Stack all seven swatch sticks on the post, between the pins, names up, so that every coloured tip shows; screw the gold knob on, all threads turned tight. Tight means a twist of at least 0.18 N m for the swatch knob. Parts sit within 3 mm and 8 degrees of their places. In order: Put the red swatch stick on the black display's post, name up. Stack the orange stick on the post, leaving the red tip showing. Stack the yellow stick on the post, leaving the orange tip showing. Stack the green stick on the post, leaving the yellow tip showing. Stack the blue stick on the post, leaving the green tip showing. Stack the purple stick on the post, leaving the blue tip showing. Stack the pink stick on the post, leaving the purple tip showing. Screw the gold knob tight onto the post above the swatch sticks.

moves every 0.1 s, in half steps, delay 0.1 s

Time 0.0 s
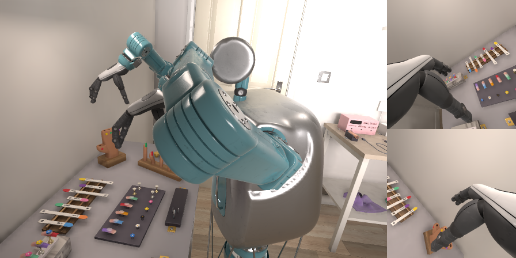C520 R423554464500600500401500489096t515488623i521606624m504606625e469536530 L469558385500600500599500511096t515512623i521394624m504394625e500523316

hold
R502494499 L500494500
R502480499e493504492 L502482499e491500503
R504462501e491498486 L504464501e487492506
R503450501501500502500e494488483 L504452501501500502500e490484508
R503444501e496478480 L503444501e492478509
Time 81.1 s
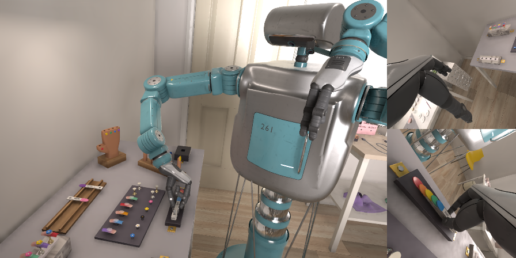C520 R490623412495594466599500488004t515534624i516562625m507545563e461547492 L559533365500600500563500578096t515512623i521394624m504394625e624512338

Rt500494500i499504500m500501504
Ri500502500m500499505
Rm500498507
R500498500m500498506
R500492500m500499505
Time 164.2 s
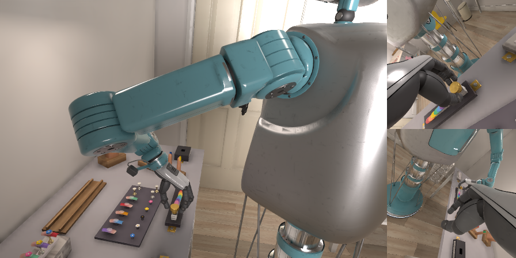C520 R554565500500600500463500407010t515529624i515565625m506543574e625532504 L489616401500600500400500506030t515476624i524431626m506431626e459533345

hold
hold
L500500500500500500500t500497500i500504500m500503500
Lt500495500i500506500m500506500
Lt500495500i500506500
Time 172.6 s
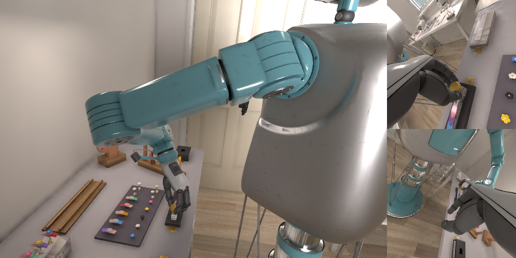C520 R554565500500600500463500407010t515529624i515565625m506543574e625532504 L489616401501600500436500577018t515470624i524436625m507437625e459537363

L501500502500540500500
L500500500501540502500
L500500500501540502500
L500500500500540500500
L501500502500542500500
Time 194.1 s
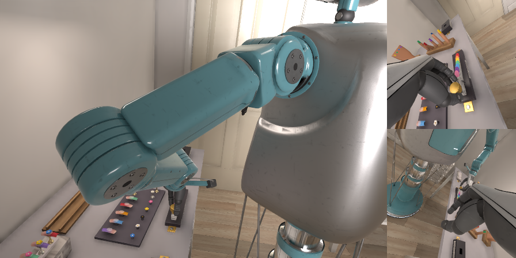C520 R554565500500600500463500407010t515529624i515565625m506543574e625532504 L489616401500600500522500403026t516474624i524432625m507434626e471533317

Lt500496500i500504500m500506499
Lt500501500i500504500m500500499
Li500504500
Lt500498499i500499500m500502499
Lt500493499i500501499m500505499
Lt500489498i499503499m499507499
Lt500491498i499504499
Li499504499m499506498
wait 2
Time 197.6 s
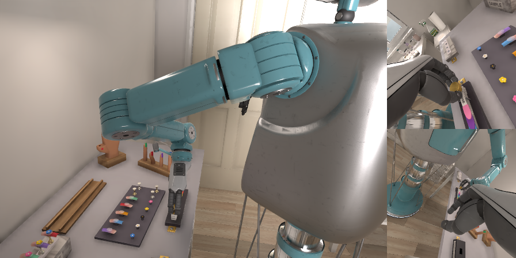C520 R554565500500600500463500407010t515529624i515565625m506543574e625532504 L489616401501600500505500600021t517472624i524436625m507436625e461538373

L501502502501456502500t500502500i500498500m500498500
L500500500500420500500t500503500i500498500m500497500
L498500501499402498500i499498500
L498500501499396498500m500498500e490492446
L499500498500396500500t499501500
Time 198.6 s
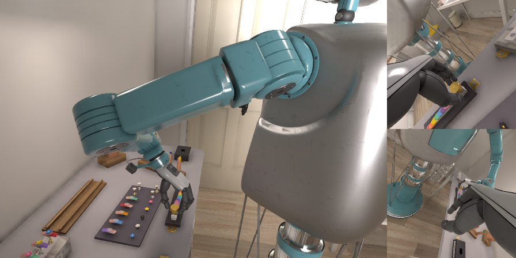C520 R554565500500600500463500407010t515529624i515565625m506543574e625533504 L489617401500600500400500508029t515475624i523432625m507431625e459533344

L499500498502396499500
L501500497502396499500
L501500497500404500500
L502500499500424500500
L504498501502442499500
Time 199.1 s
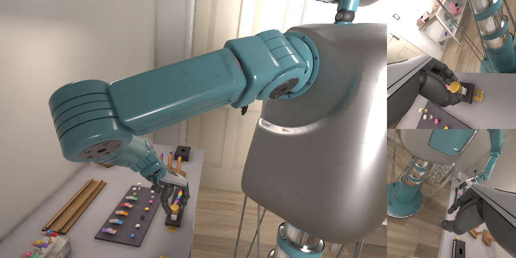C520 R554565500500600500463500407010t515529624i515565625m506543574e625533504 L488617401499600499433499426029t515475624i523432625m507431625e462526328

L504498501502448499500
L504500499501448497500e515502474
L504500499501448497500
L502500499500448500500e523520469
L498500501500448500500
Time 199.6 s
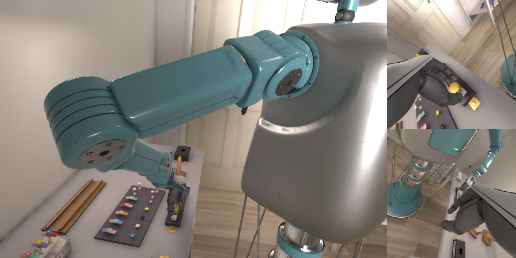C520 R554565500500600500463500407010t515529624i515565625m506543574e625533504 L489617400501600500475500403029t515475624i523432625m507431625e466527321

L498500501500446500500t500495500i500504500m500505500
L499500503500446500500i500505500
L500500500500454500500t500495500m500506500
L500500500501474502500t500501500i500505500m500501500
Lt500496499i500501500m499503499
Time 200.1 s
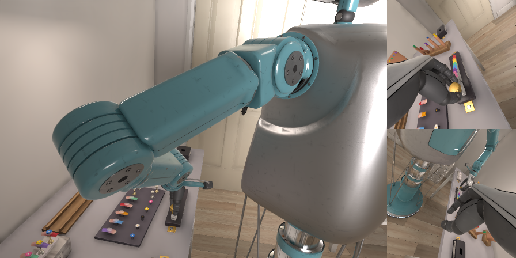C520 R555565500500600500463500407010t515529624i515565625m506543574e625533504 L489617401501600500518500402022t515472625i524435626m507434626e471532317

Lt501491498i500503499m499506498
Lt501489497m499506497
L497500499500508500500t501491498i499503499m500505498
L500500500500528500500t501490498i499504499m500506498
L500500500500544500500i499505499m500507498
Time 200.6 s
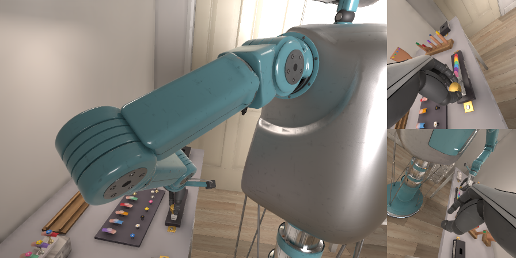C520 R555565500500600500463500407010t515529624i515565625m506543574e625533504 L489617401500600500515500401020t516471624i524436625m506435626e470531318

L500500500499552498500m500506498
L500500500499554498500t499491498
L500500500500554500500
L498502501500552500500
L497502499500552500500
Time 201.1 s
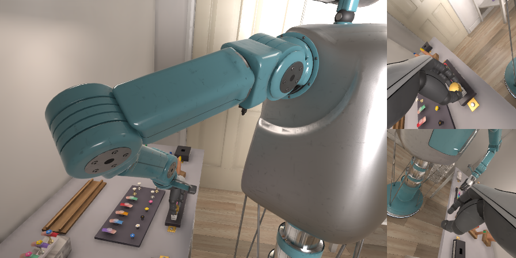C520 R554565500500600500463500407010t515529624i515565625m506543574e625533504 L489617401500600500468500405020t516471625i524437626m506436626e465526323

L498500501500552500500t499488497m500506498
L498502501500552500500t499487496i499506498m500507497
L498502501500560500500
L498502501500582500500
L499500503500598500500e488532559
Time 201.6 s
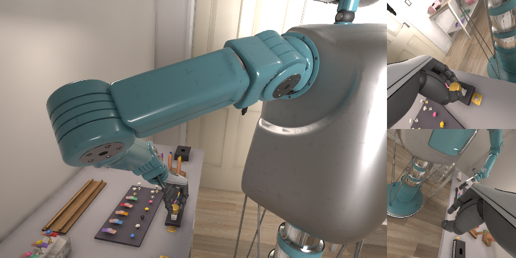C520 R555565500500600500463500407010t515529624i515565625m506543574e625533504 L489617401500600500426500433019t517470624i524437625m507436625e462529330

L499500503500606500500
L501500502500608500500
L501500504500606500500
L501502504500606500500e496526583
L501500504501606502500
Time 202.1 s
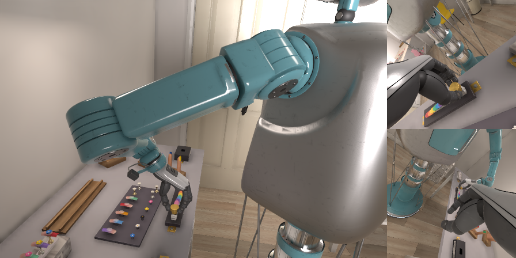C520 R554565500500600500463500407010t515529624i515565625m506543574e625532504 L489617401501600500402501521019t517471624i524437625m507436625e460537350

L503500503501608502500
L503502503499608503500t497487496e503510579
L503500503498606501500
L503500503500606500500
L503500501501598502500t498492498i499504499m500504499e508500550
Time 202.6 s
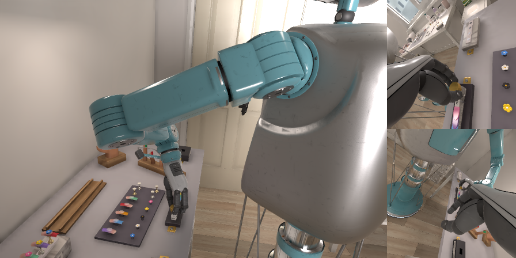C520 R554565500501600500463500407010t515529624i515565625m506543574e625533504 L489617401501600500453500588019t517470624i524436625m507436625e460539365

L504500501501580502500t500499500i500501500m500501500
L504500501500548500500t500501500i500499500m500499500
L503500501500502500500t499501500i500499500m500498500
L501500502500462500500t499502500i500498500m500497500
L498502501500430500500t500503500i500498500m500497500
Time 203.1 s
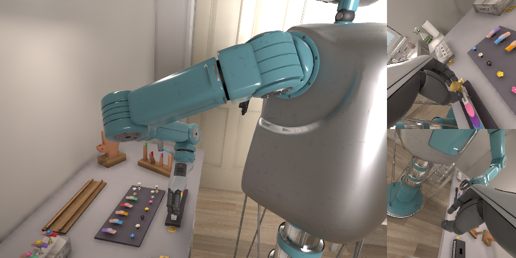C520 R555565500500600500463500407010t515529624i515565625m506543574e625532504 L489617401501600500505500600023t517472624i524434626m507435626e461539372

L500502500500414500500i500498500
L499500498500408500500
L499500498500408500500t499501500
L497500499500408500500
L500500500500408500500e494484439
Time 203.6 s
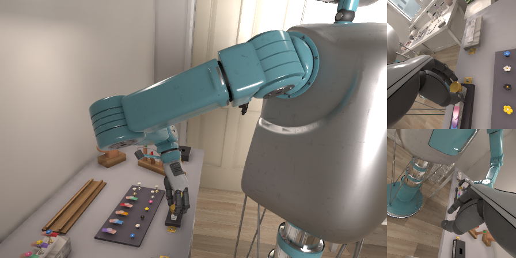C520 R554565500500600500463500407010t515529624i515565625m506543574e625532504 L489617401500600500435500576028t517475624i524432626m507432626e460539361

L500500500500408500500t499500500
L499500498499418498500
L499500498499442498500
L500498500502464499500
L500500500502478499500
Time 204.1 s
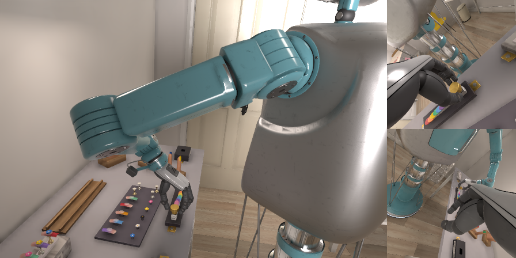C520 R554565500500600500463500407010t515529624i515565625m506543574e625532504 L489617401500600500400500509028t516475624i524432626m507432626e460535345

L500500500500486500500
hold
L500500500500498500500
hold
hold
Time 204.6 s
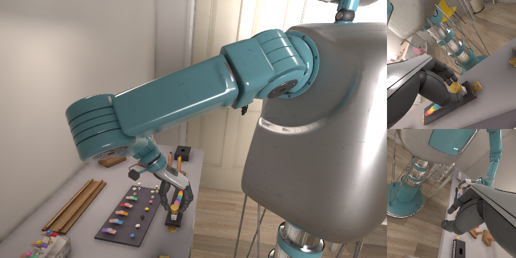C520 R554565500500600500463500407010t515529624i515565625m506543574e625532504 L489617401500600500400500499028t516475624i524432626m507432626e460534343

Lt500495500i500506500m500505500
Lm500506500
Lt500495500i500507500
Lt500499500i499502500m500501500
Lt500490497i499506498m499504498
Lt501479493i498510496m499509496
Lt503471488i498515494m499514493
Lt503472489
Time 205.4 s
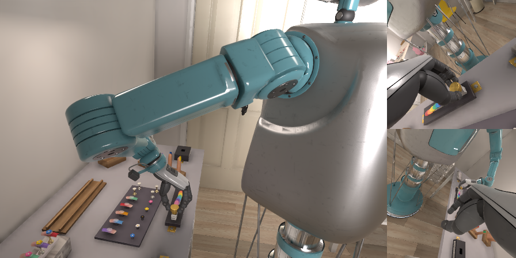C520 R554565500500600500463500407010t515529624i515565625m506543574e625532504 L489617401500600500400500499018t515470624i525438625m506437625e460534343

Li497515495
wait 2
L501498502500522500500
L501498502500542500500
L501500502500548500500
L500500500500544500500
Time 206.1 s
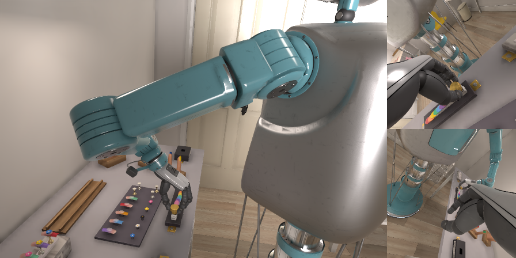C520 R554565500500600500463500407010t515529624i515565625m506543574e625532504 L489617401501600500403501523017t518470624i524437626m506438625e460537349

L500498500500542500500
L500500500500540500500e497502530
L500500500501530502500t498473489i498516494m500511495
L500498500501520502500
L499498498500514500500
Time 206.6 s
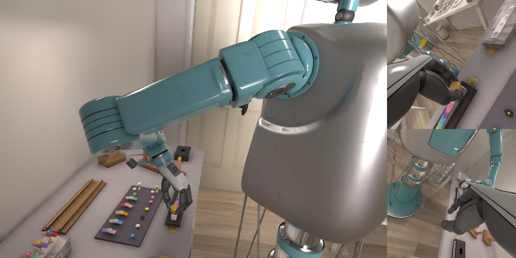C520 R555565500500600500463500407010t515529624i515565625m506543574e625532504 L489617401500600500413500549017t519470624i524437626m506438624e460538355

L499500498500514500500
L500500500500514500500
L500498500500514500500t496473490m500511496
L499498498500514500500
L499500498500514500500
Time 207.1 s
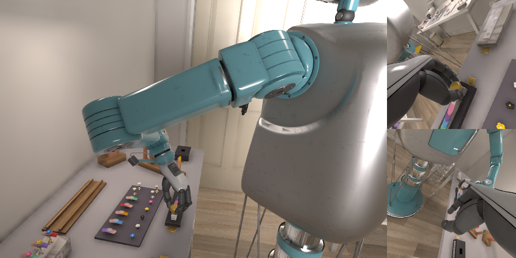C520 R554565500500600500463500407010t515529624i515565625m506543574e625532504 L489617401500600500421500561017t518470624i525437626m506438625e460538358

L500500500500514500500
L500500500500514500500
L500500500500516500500
L500500500500516500500
L500500500500526500500t495473489
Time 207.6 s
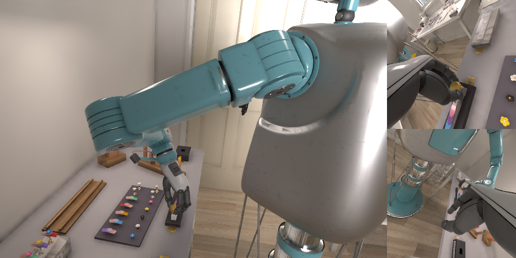C520 R554565500500600500463500407010t515529624i515565625m506543574e625532504 L489617401500600500428500569017t518470624i525437626m506438625e460539359

L500500500500534500500
L500500500500530500500
L500500500500520500500
L500500500500516500500
L500500500500516500500
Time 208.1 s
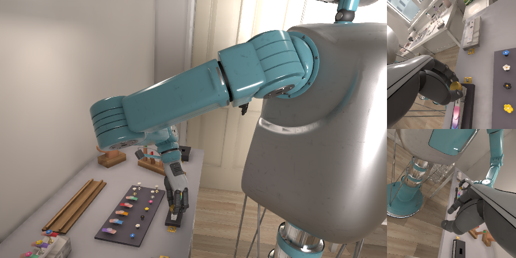C520 R554565500500600500463500407010t515529624i515565625m506543574e625532504 L489617401501600500445500583017t518470624i525437626m506438625e460539363

L500500500500516500500
L500500500500514500500
L500500500500514500500
L500500500501516502500t494473489
L500500500501516502500
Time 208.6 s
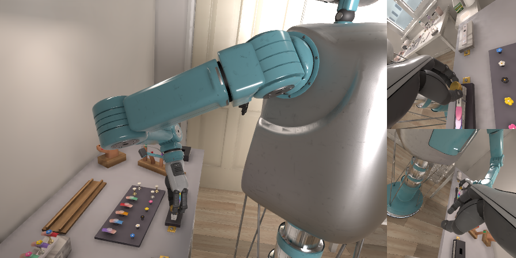C520 R554565500500600500463500407010t515529624i515565625m506543574e625532504 L489617401500600500457500590017t518470624i525437626m506438625e461540366

L500500500499494498500
hold
L500500500500496500500
hold
hold
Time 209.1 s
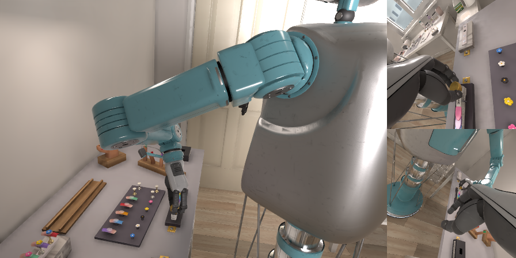C520 R554565500500600500463500407010t515529624i515565625m506543574e625532504 L489617401500600500454500589017t517470624i525437625m506438625e461540365

Lt496485495i498509497m500507497
Lt500499500i500501500m500501500
Lt500501500i500499500m500499500
Lt500501500i500498500m500498500
Lt499501500i500498500m500498500
Lt499502500i500498500m500497500
Lt499507500i500492500m500492500
Lt499510500i499490500m500489500
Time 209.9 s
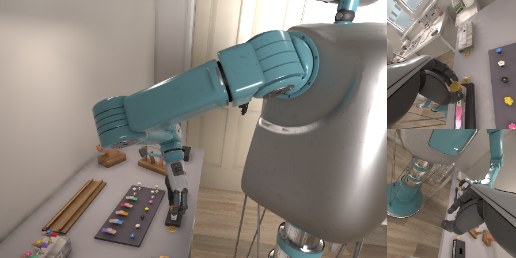C520 R554565500500600500463500407010t515529624i515565625m506543574e625532504 L489617401500600500455500589027t517474625i525433626m506433626e461540365

Lt499508500i499492500m500492500
Lt499504500
hold
hold
L500496500
L500488500
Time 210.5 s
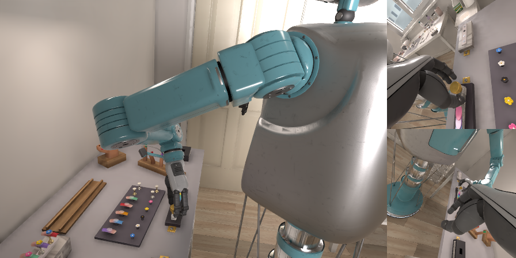C520 R554565500500600500463500407010t515529624i515565625m506543574e625532504 L489617401500600500455500589042t515482625i524425626m506425626e461540365

L500476500
L500464500
L505452503
L513442506
L520440510
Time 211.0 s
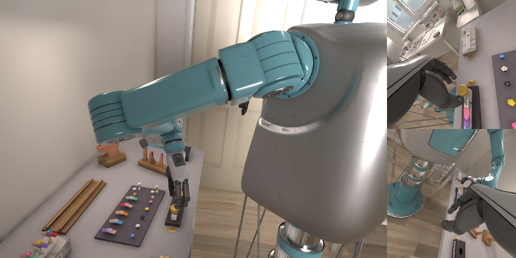C520 R554565500500600500463500407010t515529624i515565625m506543574e625532504 L490606402500600500455500589042t515482625i524425626m506425626e459536364

L526442515
L525454513
L520468508
L512482504
hold
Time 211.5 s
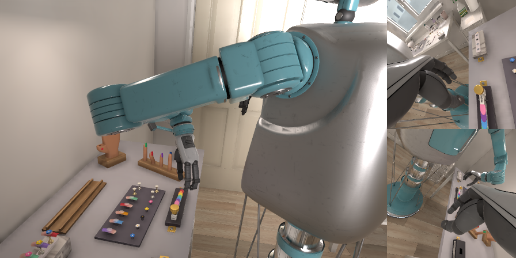C520 R554565500500600500463500407010t515529624i515565625m506543574e625532504 L496595404500600500455500589042t515482625i524425626m506425626e458534367

hold
hold
hold
hold
hold
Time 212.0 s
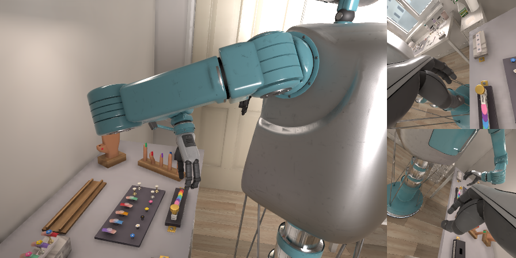C520 R554565500500600500463500407010t515529624i515565625m506543574e625532504 L496595404500600500455500589042t515482625i524425626m506425626e458534367

hold
hold
hold
hold
hold
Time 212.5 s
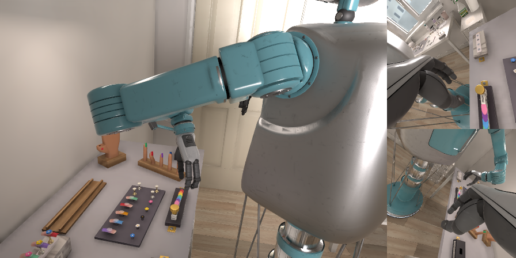C520 R554565500500600500463500407010t515529624i515565625m506543574e625532504 L496595404500600500455500589042t515482625i524425626m506425626e458534367

done
